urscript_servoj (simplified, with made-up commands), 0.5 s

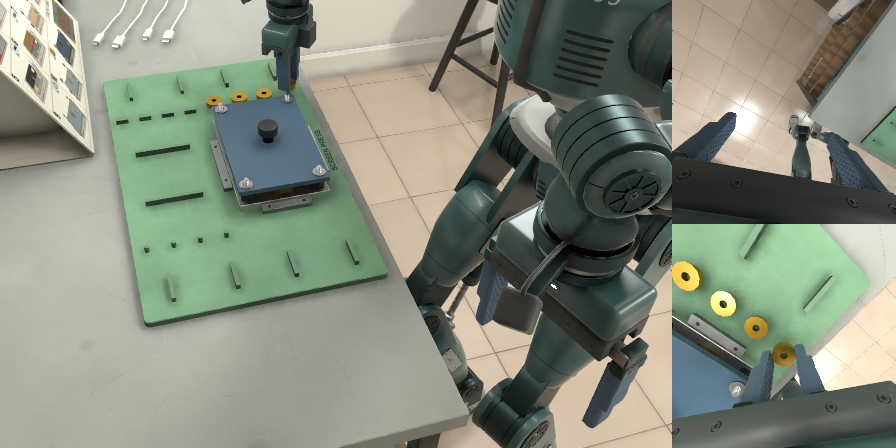R joints 92 111 -114 131 -106 74 -102, 226 -434 49, 0 0 -100, -83 -56 0, 27. L joints 124 53 -109 83 -71 101 -152, 489 343 319, 0 0 -100, 0 -100 0, 110. Torso joints 382. Base. Camera 864 553 842, -44 -57 -70, -81 58 3
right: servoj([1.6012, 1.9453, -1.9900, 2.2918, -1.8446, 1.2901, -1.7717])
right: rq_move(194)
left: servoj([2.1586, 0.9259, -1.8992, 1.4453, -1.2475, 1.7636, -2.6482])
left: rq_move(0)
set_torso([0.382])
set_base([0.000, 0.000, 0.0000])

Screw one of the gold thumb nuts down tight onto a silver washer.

right: servoj([1.6438, 1.9404, -1.7618, 2.3657, -1.6773, 1.5010, -2.1720])
right: rq_move(254)
left: servoj([2.1595, 0.9244, -1.8987, 1.4425, -1.2467, 1.7656, -2.6492])
set_torso([0.381])
